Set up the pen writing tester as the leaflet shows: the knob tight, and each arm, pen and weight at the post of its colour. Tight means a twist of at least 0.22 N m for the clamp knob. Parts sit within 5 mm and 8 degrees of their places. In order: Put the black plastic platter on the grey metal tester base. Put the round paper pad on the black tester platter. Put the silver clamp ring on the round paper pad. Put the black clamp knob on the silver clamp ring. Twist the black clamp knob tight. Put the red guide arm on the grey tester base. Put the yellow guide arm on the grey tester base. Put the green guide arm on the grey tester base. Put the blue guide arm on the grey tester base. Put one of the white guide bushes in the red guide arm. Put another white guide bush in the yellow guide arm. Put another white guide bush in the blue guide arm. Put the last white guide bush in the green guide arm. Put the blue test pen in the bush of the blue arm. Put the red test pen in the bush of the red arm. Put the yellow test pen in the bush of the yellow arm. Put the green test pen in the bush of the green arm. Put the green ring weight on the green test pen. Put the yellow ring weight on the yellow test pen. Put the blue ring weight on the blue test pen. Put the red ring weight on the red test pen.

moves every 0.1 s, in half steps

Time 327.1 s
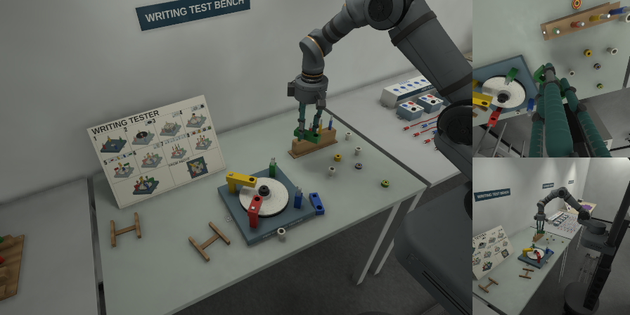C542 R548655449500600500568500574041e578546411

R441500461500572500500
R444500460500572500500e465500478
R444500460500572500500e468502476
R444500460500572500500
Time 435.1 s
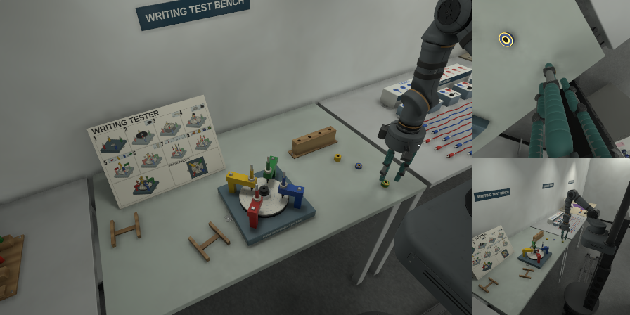C542 R620686422500600500591500541041e622553417

hold
hold
R498520499
R500540500
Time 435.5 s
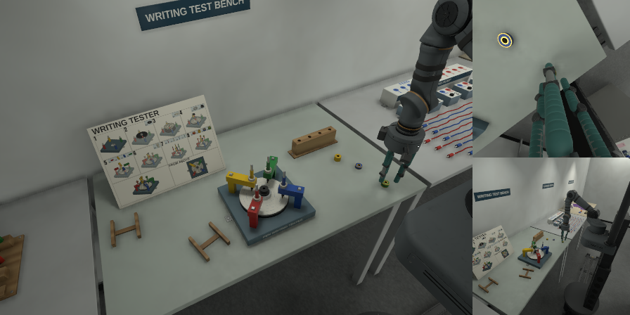C542 R620689422500600500591500541041e622554418

R500546500
R500540500
R500524500
hold
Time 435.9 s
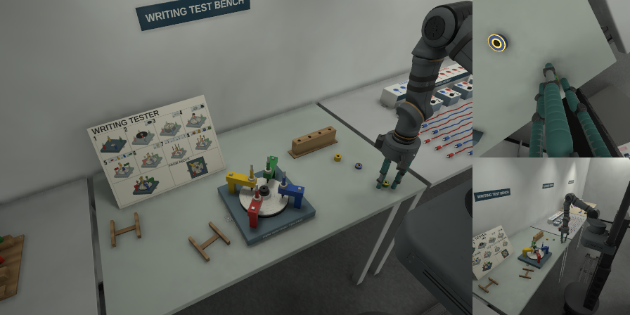C542 R620696422500600500591500541041e620563421

hold
R500498500500500500479
hold
R501500498
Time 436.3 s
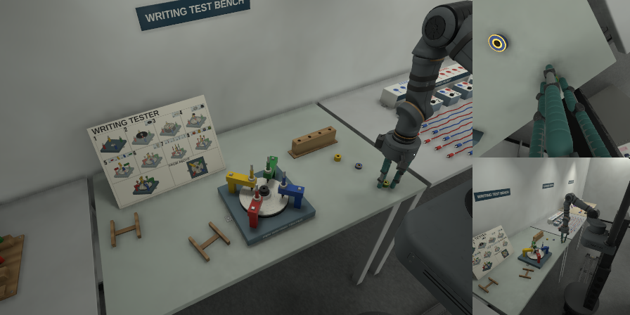C542 R620696423500600500591500541034e621562421

hold
hold
R500500500
hold
R500500500500500500495
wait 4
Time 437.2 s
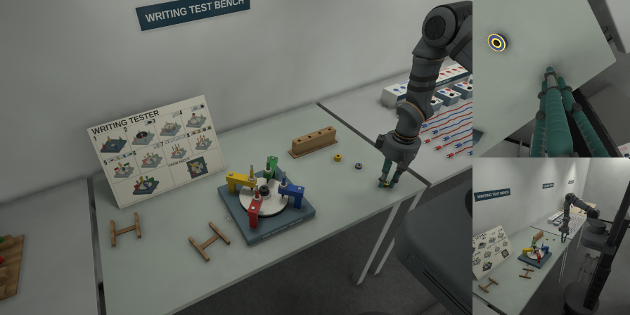C542 R620696422500600500591500541024e621562421

R497480501
R491460501
R466442499
R441436499
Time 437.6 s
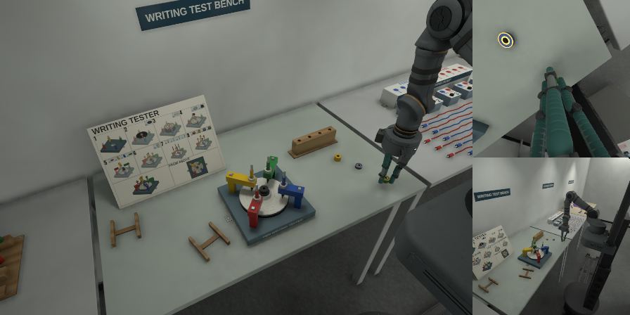C542 R617688422500600500591500541024e619555418

R417440502
R404448502
R398454502
R398458502
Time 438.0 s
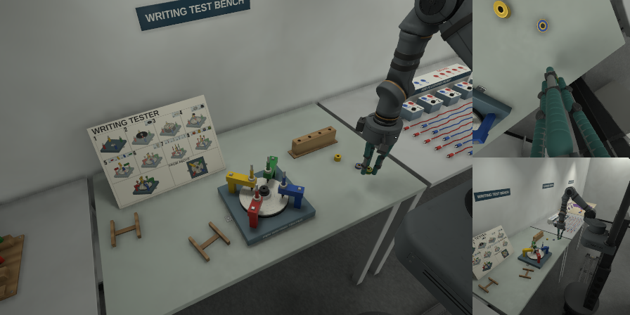C542 R600677422500600500591500541024e604544412

R398458502e424470476
R400456502
R398458503
R398456503
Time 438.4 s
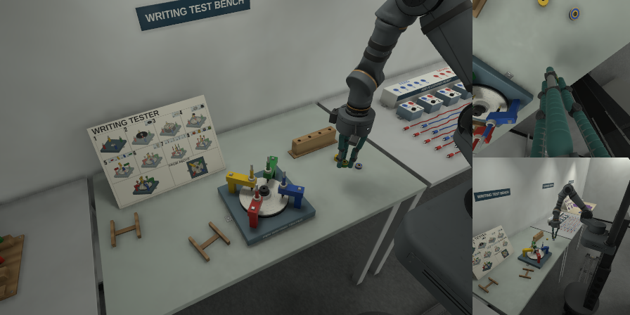C542 R575667422500600500591500541024e590538405

R400456502
R401458500
R400458502
R398456503
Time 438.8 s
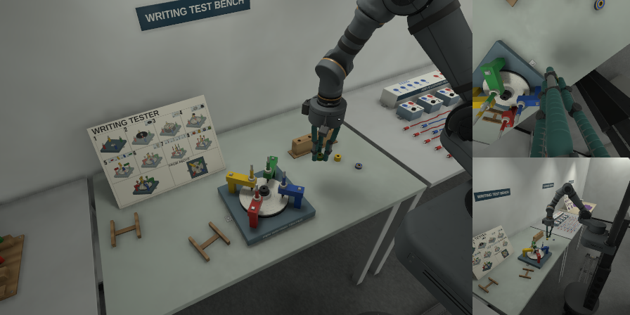C542 R557659422500600500591500541024e579535398

R399456504
R398458502
R398460502
R400462502
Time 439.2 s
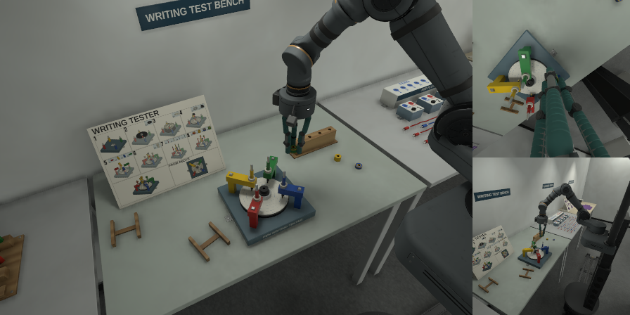C542 R532648422500600500591500541024e568536394

R411478502
R425496502
R455512502
R480518502
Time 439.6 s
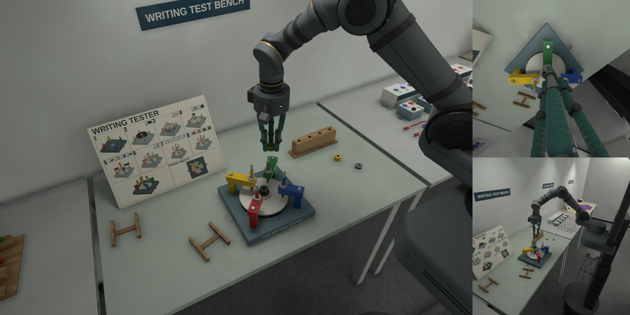C542 R516646422501600500591499541024e558541393

R496514501
R500506500
hold
R500502500
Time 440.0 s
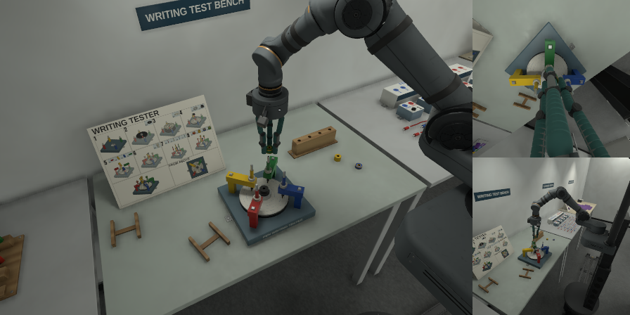C542 R516648422500600500591500541024e557542394

hold
hold
hold
R499502497
R496504492
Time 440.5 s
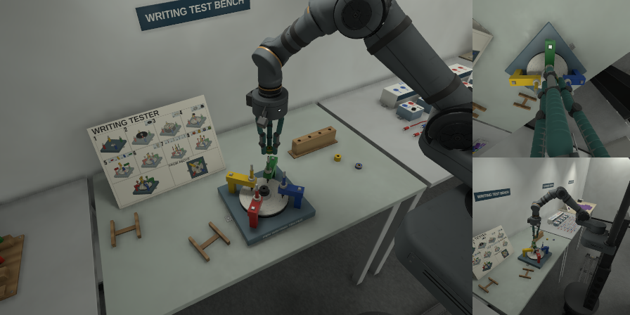C542 R515649422500600500591500541024e557543394

R495506490
R495506490
R497506491
R498508493
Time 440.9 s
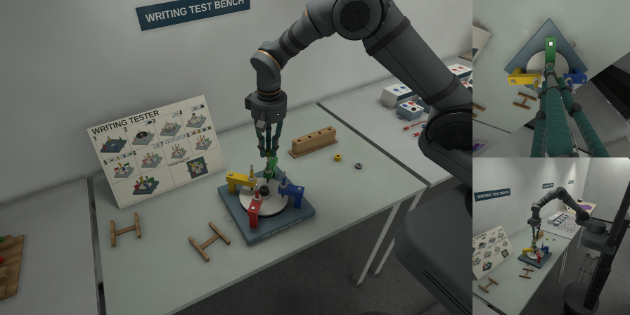C542 R515650419500600500591500541024e556543393

R499510497
R500510500
R500510500
R500510500
